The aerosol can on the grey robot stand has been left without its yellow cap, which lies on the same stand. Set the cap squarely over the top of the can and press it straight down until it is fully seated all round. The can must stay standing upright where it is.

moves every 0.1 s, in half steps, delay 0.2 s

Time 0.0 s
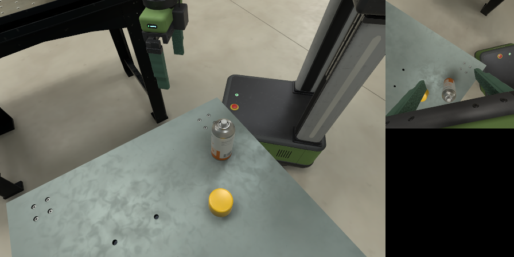C554 R482586357500600500524500597110e499519375

hold
R511500489502498502500
R527500470503496506500
R549498444505492512500
R565498422506490519500
R577496407506490521500
R581494399506490523500
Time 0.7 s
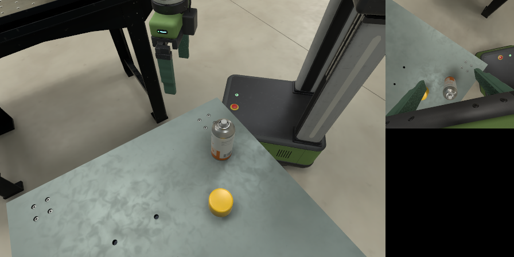C554 R489585350494600502521499598110e508519368

R582492395504490522500
R580490393504488522500
R580488391502490522500
R578488391502490522500
R578486391500492522500
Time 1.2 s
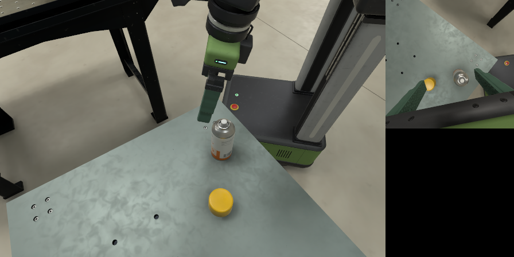C554 R505584328478597506514498599110e530519347

R576486390500492520500
R572484394498494520500
R567484400498494518500
R558486417499496516500
R544488436499496512500
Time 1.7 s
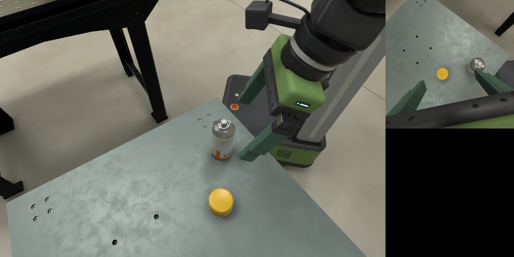C554 R520581306463593505509499600110e551519327

R528492458
hold
hold
R502500498498500500500
hold
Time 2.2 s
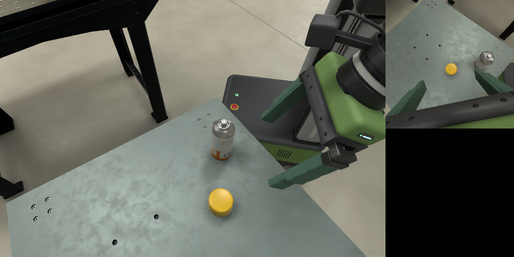C554 R526579297458591504508499600110e559519319

hold
hold
R498504500
R498512500e500512500
R500524500e500524500
R500534500e500534500
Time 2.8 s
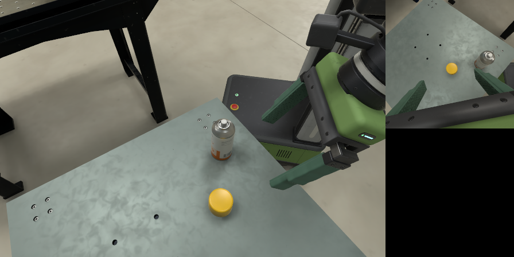C554 R527580297458591503508500600110e559519320

R500544500e500544500
R500554500e498550500
R500564500e494556499
R500570500e492558501
R500570500e494560499
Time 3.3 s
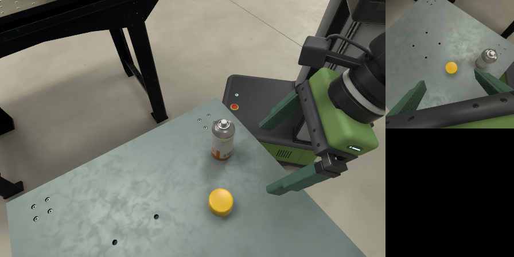C554 R527588297458591503508500600110e559528320

R500570500e496558500
R500570500e496558500
R500568502e498558500
R498568502e498558500
R500566500e500558500
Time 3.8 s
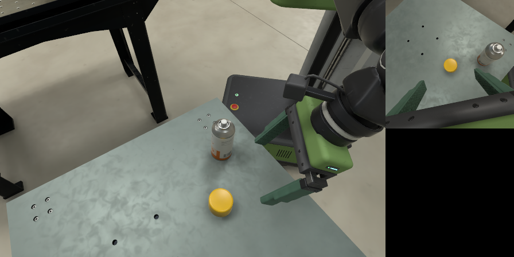C554 R527601297460591503508500600110e558541320

R500568500e500558498
R500568500e500558498
R500568500e498558500
R500568500e498558500
R500568500e498558500
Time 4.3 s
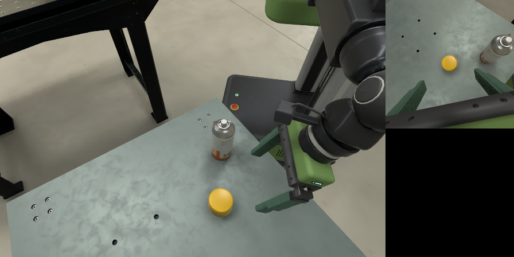C554 R527613297460591503508500600110e558553320

R500568500e500558500
R500566500e500558500
R500568500e498558500
R500568500e498558500
R500568500e498558500
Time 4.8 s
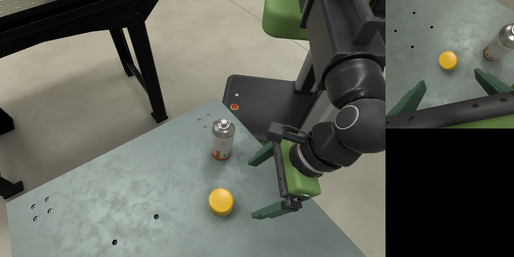C554 R527626297459591503508500600110e558566320

R500568500e498558500
R500566500e500558500
R500566500e500558500
R500568500e498558500
R500568500e498558500
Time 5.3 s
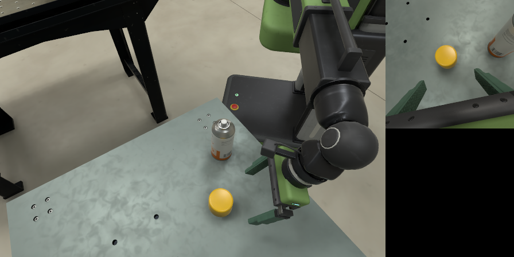C554 R527638297459591503508500600110e558578320

R498564500e500558500
R500558500e506558501
R500548500e506552499
R500534500e506538501
R500520502e502520500
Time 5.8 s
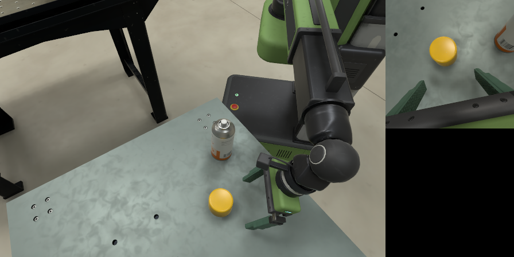C554 R527650297459591503508500600110e559590320

hold
R500502500
hold
hold
R474500502
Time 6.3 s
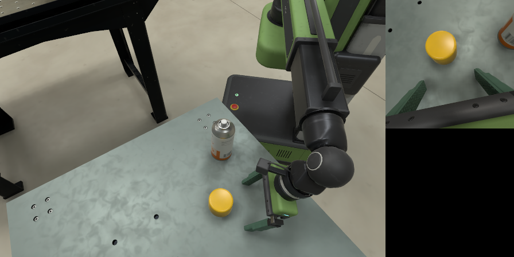C554 R527654297458591503508500600110e559593320

R447500503500500500483
R419500505
R411500506500500500479
R417498507
R433498506
R459498504
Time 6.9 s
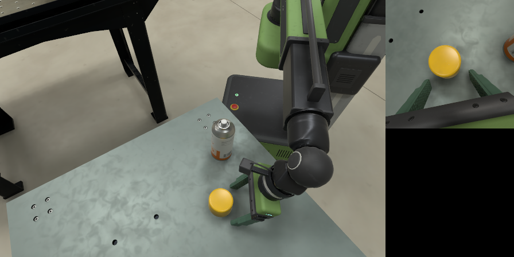C554 R514654298458591503508500600084e547593320

hold
hold
R498498500500500500460
R498500500500500500460
R500500500500500500460
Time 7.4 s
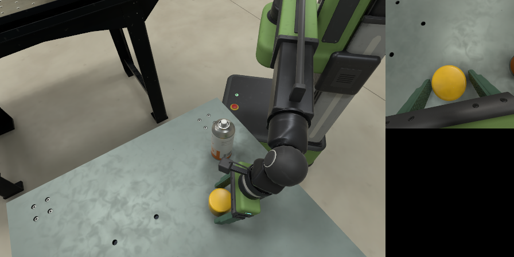C554 R508654299458591503508500600084e543593320

R500500500500500500460
R500500500500500500490
R500500500500500500490
R500500500500500500490
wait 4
R500496500
R500488500e502488500
R500474500e500476500
R500460500e500460500
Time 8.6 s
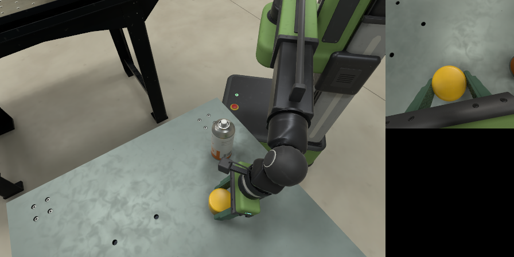C554 R508654299458591503508500600064e543593320

R500446500e504450498
R500432500e508444499
R500426500e510442499
R500430500e506440499
R500430500e504440498
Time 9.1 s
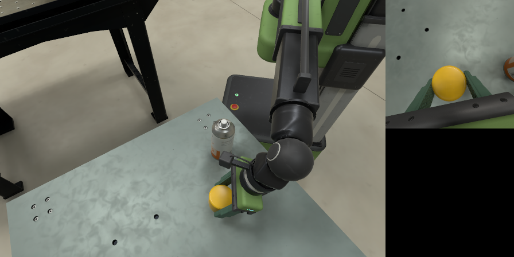C554 R508644299457590503508500600064e544583320

R500432500e502442500
R500430500e502442500
R500432500e500442500
R500432500e502442500
R500432500e500442500
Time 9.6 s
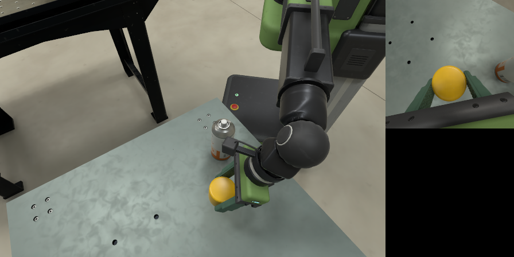C554 R508632299456590504508500600064e544570320

R500430500e502442500
R498432500e500442500
R498432500e500442500
R498438500e496442500
R500448500e492444501
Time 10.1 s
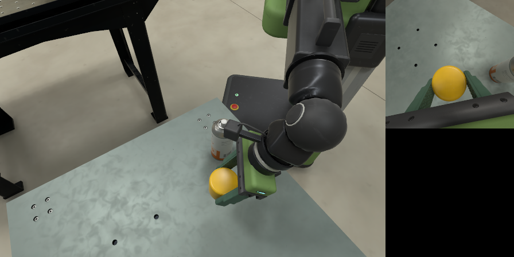C554 R508619298456590504508500600064e544558320

R500462500e494458501
hold
hold
hold
R502500526500502500500
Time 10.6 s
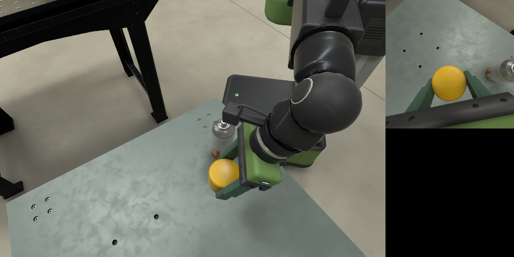C554 R508611298458591503508500600064e543550320

R505500557500504500500
R508500593500506500500
R509500617500508500500
R512500630502508500500
R512500634502510500500
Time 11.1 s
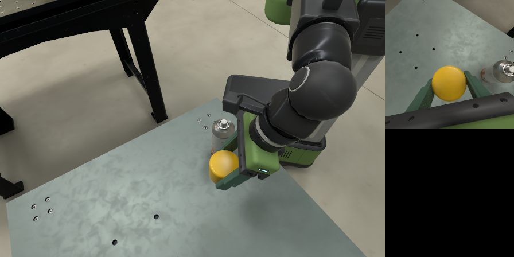C554 R508611308458591504510500600064e544550332

R513500628502510500500
R511500618502510498500
R510500593502508498500
R506500569
R502500540
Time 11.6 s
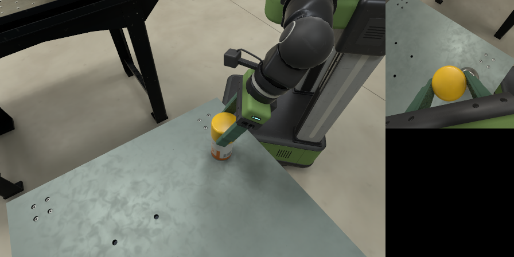C554 R511611334459591507516500599064e547550354

hold
hold
hold
hold
hold
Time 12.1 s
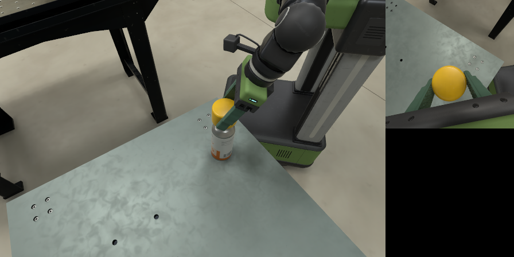C554 R511611341459591508518499598064e547550359

R500500500
R500502500
hold
R500504500
R500504500
R500506500
R500508500
R500510500
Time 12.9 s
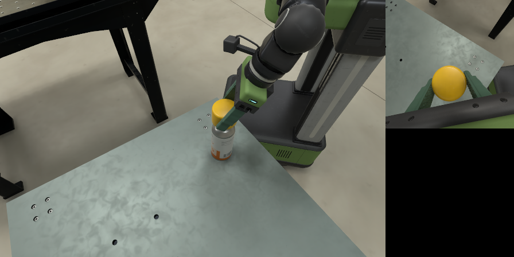C554 R512612341459591508518499598064e547551359

R500510500
R500510500
R500512500
R500512500
R500512500
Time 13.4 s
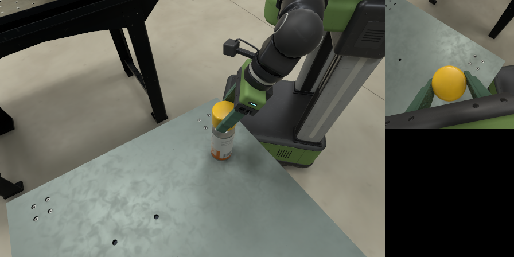C554 R512614341459591508518499598064e547553359

R500512500
R500514500
R500514500
R500514500
R500514500
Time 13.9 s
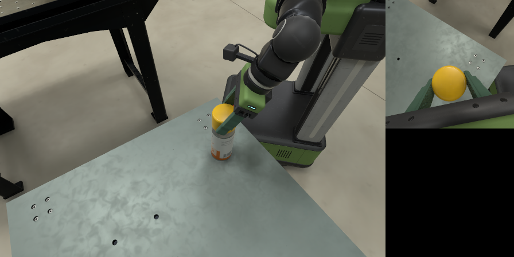C554 R512617341459591508518499598064e547556359

R500514500
R500514500
R500512500
R500512502
R498512502
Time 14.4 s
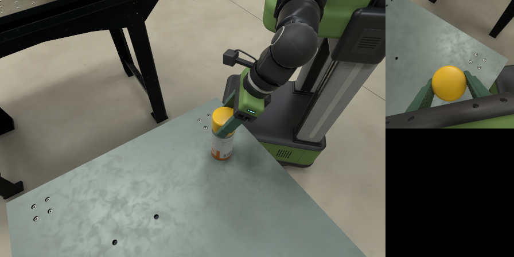C554 R512619340459591508518499598064e547558359

R498512500
R498510500
R500510500
R500510500
R498500500e500498500
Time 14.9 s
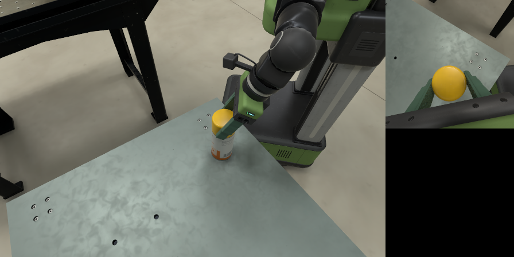C554 R512621341458591507518500598064e548561359

hold
hold
R500498500
hold
hold
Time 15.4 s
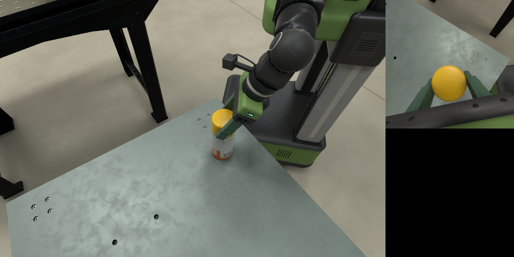C554 R511621340459591508518499598064e547560359

hold
R500498500500500502528
hold
hold
R500500500500500500500
hold
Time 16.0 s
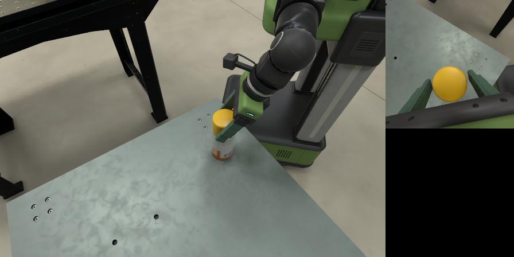C554 R512621340459591508518500598092e548560359

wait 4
R500490500e500490502
R500474500e500474502
R500454500e502458500
R500436500e506446501
R500428500e508442501
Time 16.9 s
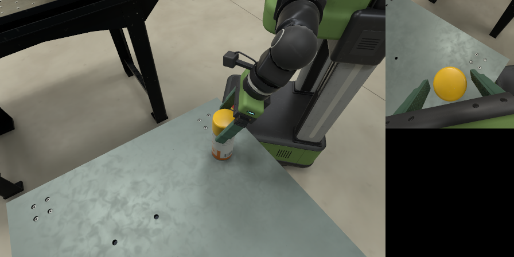C554 R512618340459591508518499598092e548557359

R500428502e506440501
R500428502e504440500
R498430502e502442500
R498434500e500442500
R498438500e496442500
